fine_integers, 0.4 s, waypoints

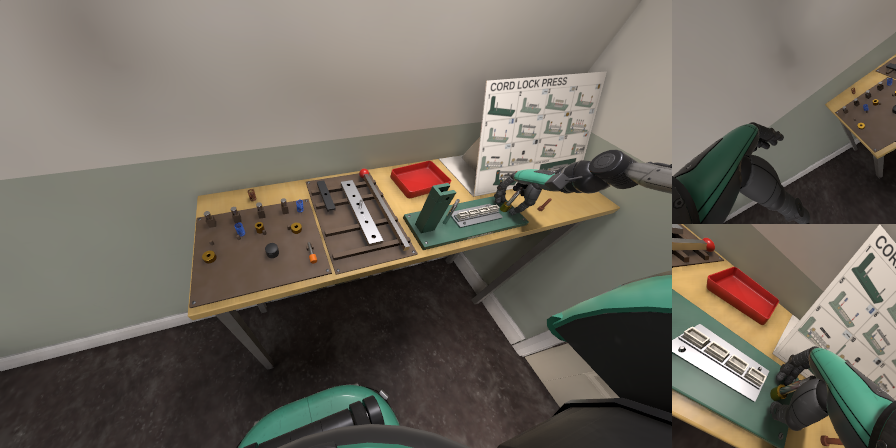R 433 -630 30, 1 1 -100, 100 -2 1, 30, tips 14 24 125, 24 69 126, 7 69 125, -10 41 65, -21 39 56. L 351 349 370, 0 0 -100, -100 0 0, 96, tips 15 12 123, 21 -106 124, 4 -106 125, -13 -107 122, -28 -104 102. Base. Head -18 42. Camera 143 -26 481, 60 -23 -77, -31 -95 5
43316,-63010,3042,22459,21938,172,2977,1445,2444,12453,2405,6944,12562,677,6898,12527,-959,4050,6454,-2150,3917,5624,35126,34901,37019,22187,-22201,35,9600,1511,1202,12308,2106,-10568,12423,400,-10622,12529,-1251,-10689,12155,-2812,-10440,10220,0,0,0,-3149,7340

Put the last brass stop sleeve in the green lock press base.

43580,-60747,17673,22572,21761,173,2975,1460,2384,12455,2400,6914,12560,674,6906,12524,-962,4060,6511,-2153,3885,5957,35127,34906,37016,22186,-22200,34,9600,1511,1202,12308,2106,-10568,12423,400,-10622,12529,-1251,-10689,12155,-2812,-10440,10220,17,-1,0,-3149,7338
